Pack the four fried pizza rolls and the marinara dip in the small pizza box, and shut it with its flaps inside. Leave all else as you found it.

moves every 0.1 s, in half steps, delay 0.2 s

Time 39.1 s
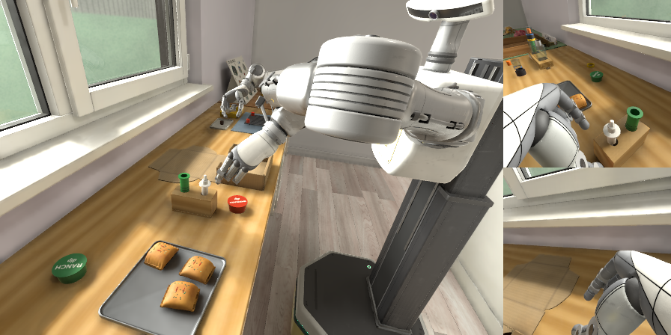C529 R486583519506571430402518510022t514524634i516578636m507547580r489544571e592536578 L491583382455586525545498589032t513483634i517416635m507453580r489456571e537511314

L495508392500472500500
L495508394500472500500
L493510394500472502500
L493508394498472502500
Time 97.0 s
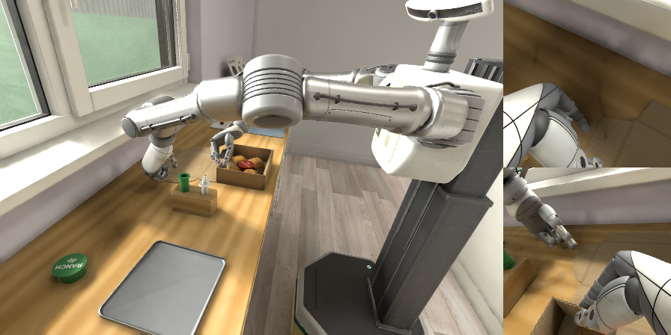C529 R483603442506571430402518510000t517541634i518557636m507547580r489544571e554545545 L442604425525575561560439551022t514477634i517423635m507453580r489457571e513522358

R506494500t501514495i502485494m500500497r500500497 L502500502
R506486500t501514495m500500497r500500497 L504504502
R508478499t501514495m500500497r500500497 L504506504
R510474499t501514495m500500497r500500497 L504506504
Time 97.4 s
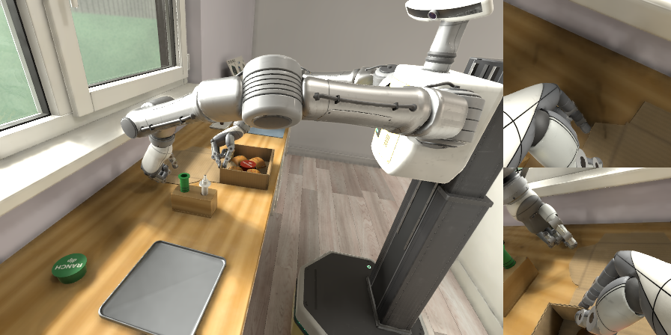C529 R484602442506571430402518510000t517541634i518556635m507547575r489544568e554545545 L442604425525575561560439551022t514477634i517423635m507453580r489457571e513522358

R508474499t501514495m500500497r500501497 L504504506
R506480500t501514495m500500497r500501497 L505500512
R504486500t501514495m500500497r500501497 L505498518
Rt501514495m500501497r500501498 L508498523i499499500
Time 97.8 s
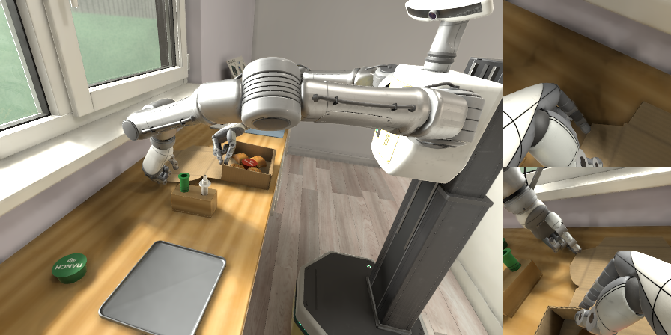C529 R485598441505571430402518511000t517541634i518556635m507547571r489544563e554542546 L442605427525575561560439551022t514477634i517423635m507453580r489457571e513523359

Rt501514495 L508498523
R502500500t501514495m500501499r500502499 L508498519
R502502500t501514495 L507498513
R502504500t501514495 L505498510
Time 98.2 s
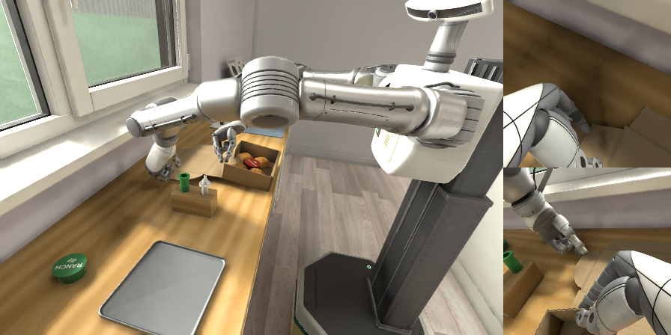C529 R485598441505571430402518510000t517541634i518556635m507548568r489546561e554542546 L443605431525575561561439551022t514477634i516423635m507453580r489457571e513523362

Rt501514495
Rt501514495
Rt501514495 L504498500
Rt501514495
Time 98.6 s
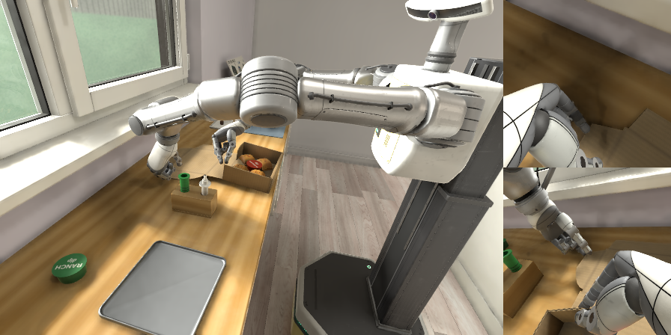C529 R485599441506571430402518510000t517541634i518556635m507548568r489547560e554543546 L444606432525575561560439551022t514477634i516422635m507453580r489457571e512523363

Rt501514495
Rt501514495 L502498498
Rt501514495 L501496492
Rt501514495 L500496482
R502496500500502500500t501514495 L498494474
R502496500500506500500t501514495 L498494470
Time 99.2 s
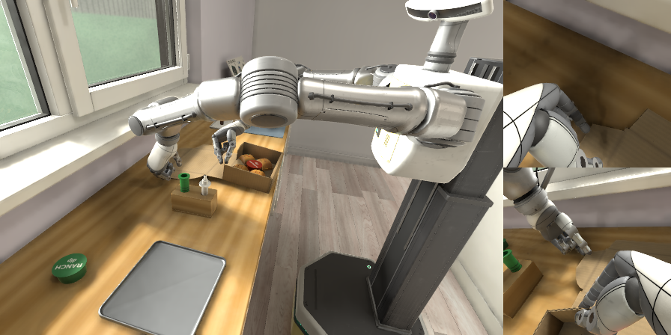C529 R485599441506571430402518510000t517541634i518556635m507548568r489547560e554543546 L443605430525575561561439551022t514477634i516422635m507453580r489457571e513523361

R502496498500510500500t501514495 L499492470
R502496496500514500500t501514495 L500492472
R500494496500518500500t501514495 L500494480
R500494496500518500500t501514495 L501496488
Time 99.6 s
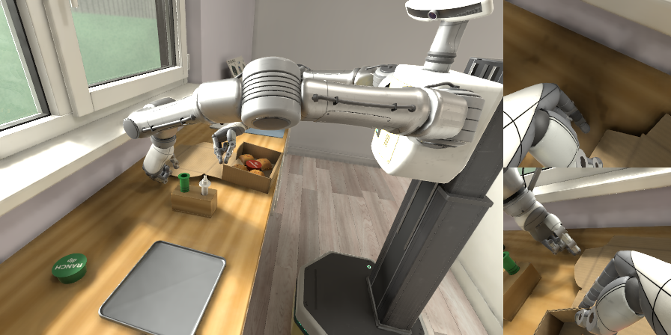C529 R484598441501571429403518517000t517541634i518556635m507548568r489547560e554543545 L442604424525575561561439551022t514477634i516422635m507453580r489457571e513522357

R500494496500518500500t501514495
R500494496502518500500t501514495 L504496500
R500494496502518500500t501514495 L504496500
R500494498500516500500t501514495
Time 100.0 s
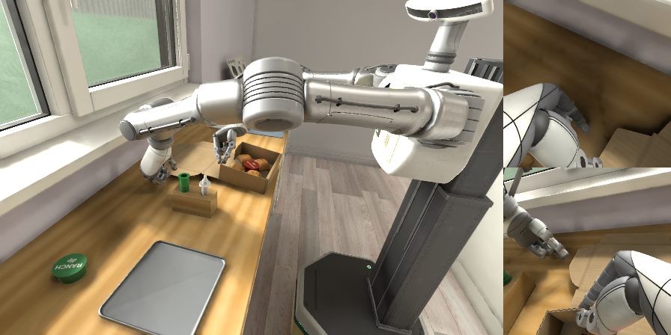C529 R483598440492571430406518528000t517541634i518556635m507548568r489547560e552543543 L442604423525575561560439551022t514477634i516422635m507453580r489457571e514522356

R500494498500512500500t501514495
R502496500500508500500t501514495
R502496500t501514495
Rt501514495
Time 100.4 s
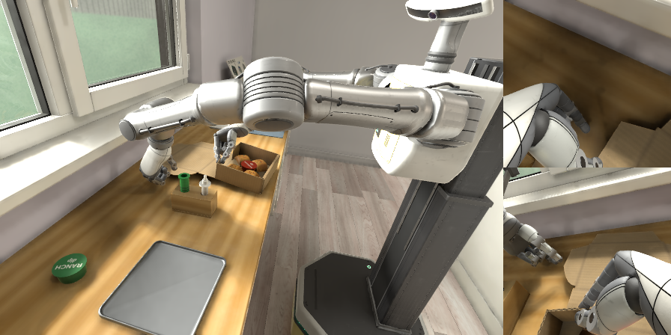C529 R482597440485571431409518538000t517541634i518556635m507548568r489547560e551544542 L442604422525575561560439551022t514477634i516422635m507453580r489457571e514522356

Rt501514495
Rt501514495
Rt501514495 L502498504500502500500
Rt501514495 L499500510500506500500
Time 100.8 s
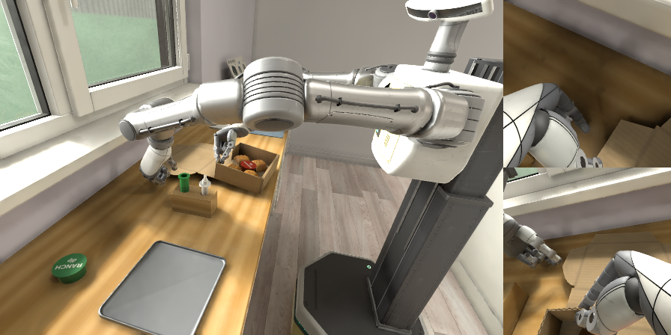C529 R482597439485571431409518539000t517541634i518556635m507548568r489547560e551544542 L442604422525575561561439551022t514477634i516422635m507453580r489457571e514522356

Rt501514495 L495502516500510500500
Rt501514495 L494504523500516500500
Rt501514495 L496504526500516500500
Rt501514495i503486495 L500502528500512500500
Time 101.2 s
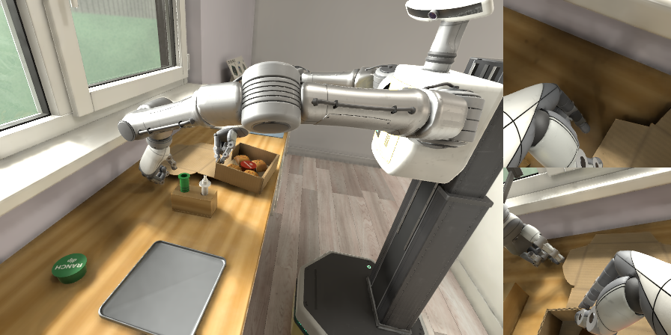C529 R482597440485571431409518539000t517541634i518556635m507548568r489547560e551544542 L441605426531575558565438545022t514477634i516422635m507453580r489457571e513525360

Rt501514495 L504500530500506502500
Rt501514495 L510498527
Rt501514495 L512496523
R502498502t501514495 L510496519500500500500
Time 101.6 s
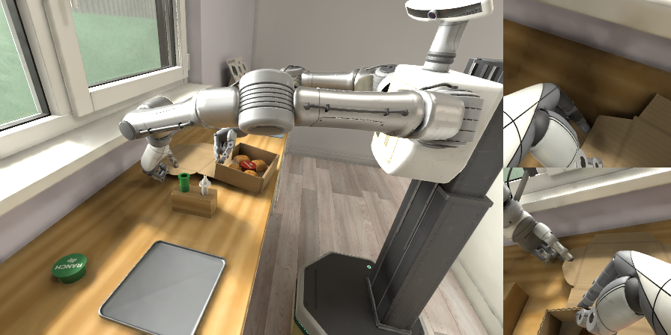C529 R482597440485571431409518539000t517542634i520556636m507548568r489547560e551544542 L441606432533575557567439542022t514477634i516422635m507453580r489457571e512527364

R502502502t501514495 L507498515
R502508500t501514495 L507498509
R500510500t501514495 L504498506
R500512500 L504498502
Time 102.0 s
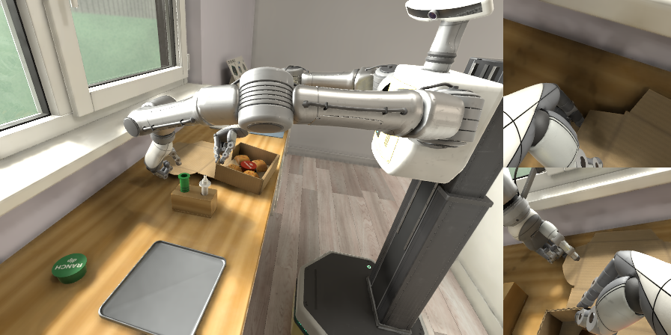C529 R482599440485571431410518539000t517542634i520556636m507548568r489547560e551545541 L442606435533575557567439543023t514477634i516422635m507453580r489457571e512527366

R500512500 Li500501500
R500510500
hold
R502500500
